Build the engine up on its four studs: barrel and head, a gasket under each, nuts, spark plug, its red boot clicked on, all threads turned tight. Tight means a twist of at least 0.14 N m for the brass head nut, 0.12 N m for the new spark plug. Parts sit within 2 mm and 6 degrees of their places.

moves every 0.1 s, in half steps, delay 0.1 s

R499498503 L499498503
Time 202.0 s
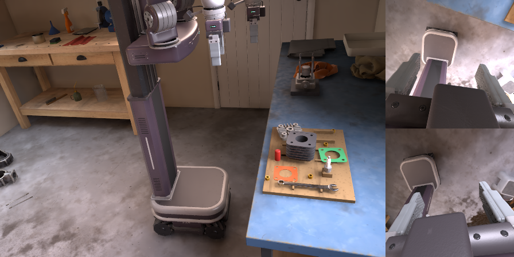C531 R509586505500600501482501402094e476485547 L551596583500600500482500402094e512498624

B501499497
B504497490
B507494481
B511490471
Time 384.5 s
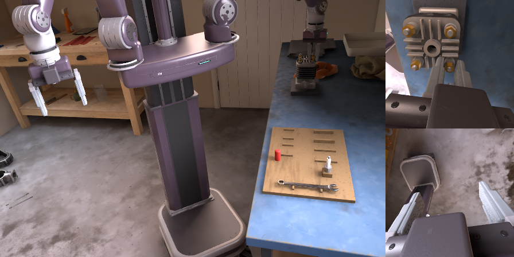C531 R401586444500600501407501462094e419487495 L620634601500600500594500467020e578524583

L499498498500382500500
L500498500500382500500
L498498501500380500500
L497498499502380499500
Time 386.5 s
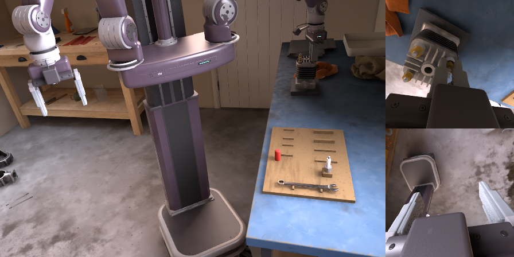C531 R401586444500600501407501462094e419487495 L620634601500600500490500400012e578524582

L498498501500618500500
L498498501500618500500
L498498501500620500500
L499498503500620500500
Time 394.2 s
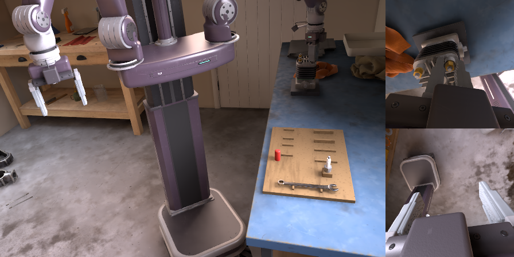C531 R401586444500600501407501462094e419487495 L620634601501600500442500419020e578524583

L498498501500382500500
L497498499500380500500
L499498498500380500500
L499498498500380500500
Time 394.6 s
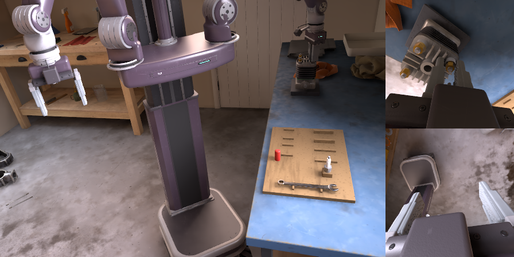C531 R401586444500600501407501462094e419487495 L620634601501600500525500403020e578524583

L498498501500380500500
L498498501500380500500
L497498499500380500500
L497498499500380500500
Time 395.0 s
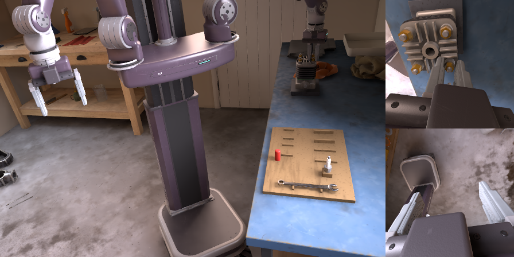C531 R401586444500600501407501462094e419487495 L620634601500600500590500457020e578524582

L497498499500380500500
L500498500499380498500
L500498500499382498500
L497498499500382500500
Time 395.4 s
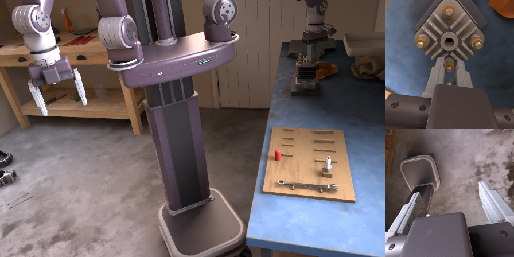C531 R401586444500600501407501462094e419487495 L620634601500600500591500541020e578524583

L497498499500396500480
L499498498500476500500
L500498500502564499500
L500498500502608499500
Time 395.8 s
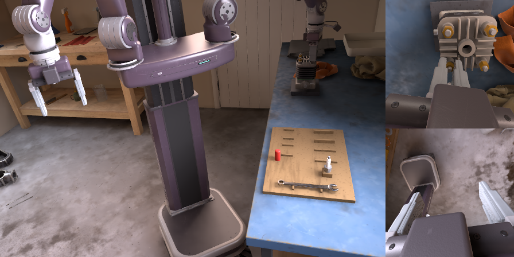C531 R401586444500600501407501462094e419487495 L620634601500600500552500585012e578524583

L500498500500618500500
L500498500500618500500
L500498500500618500500
L500498500500618500500
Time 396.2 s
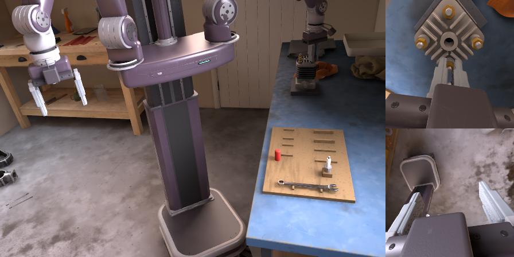C531 R401586444500600501407501462094e419487495 L620634601500600500598500520012e578524582

L498498501500618500500
L498498501500618500500
L498498501500618500500
L498498501500618500500
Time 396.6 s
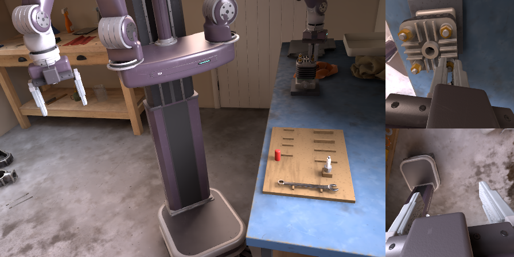C531 R401586444500600501407501462094e419487495 L620634601500600500579500439012e578524582

L498498501500618500500
L498498501500618500500
L498498501500618500500
L498498501500618500500
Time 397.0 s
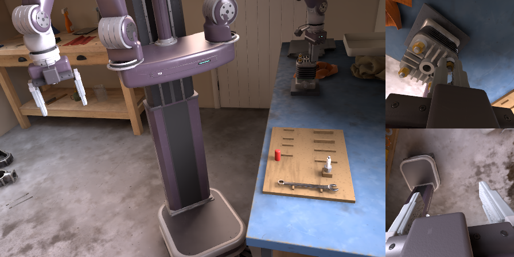C531 R401586444500600501407501462094e419487495 L620634601500600500505500400012e578524582

L498498501500610500500
L498498501500570500500
hold
L498498501500504500500
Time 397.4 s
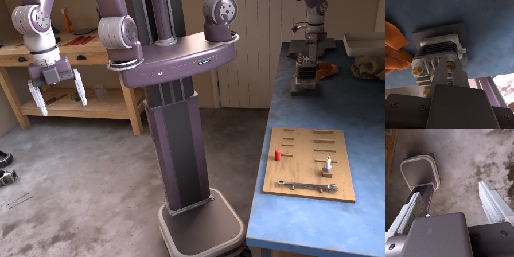C531 R401586444500600501407501462094e419487495 L620634601500600500438500422012e578524582

hold
hold
L499498503500540500500
L499498503500580500500
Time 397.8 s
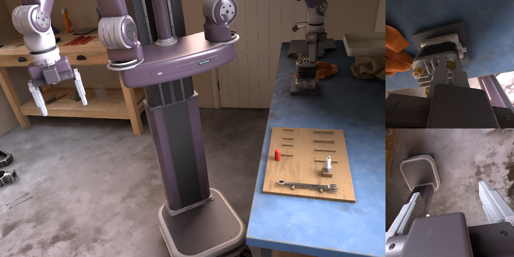C531 R401586444500600501407501462094e419487495 L620634601500600500434500425012e578524582

L499498503500598500500
L499498503499596498500
L499498503499564498500
hold
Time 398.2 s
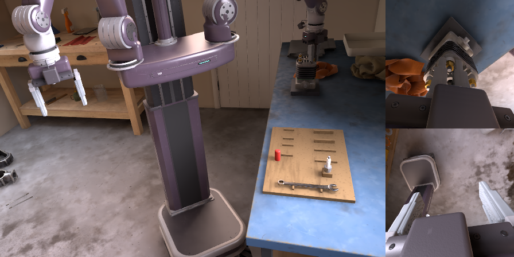C531 R401586444500600501407501462094e419487495 L620635601500600499402500480013e578525583

hold
L500498500502502499500
hold
hold
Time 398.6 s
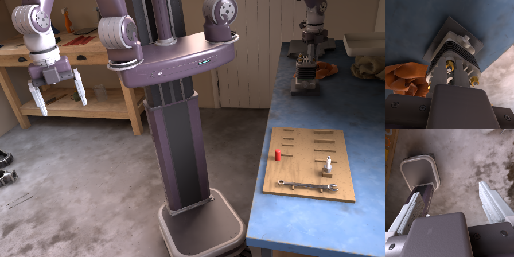C531 R401586444500600501407501462094e419487495 L620635601500600500401500485013e578525583

L500498500500500500510
L500498500500500500508
L497494497
L493472487500492500500
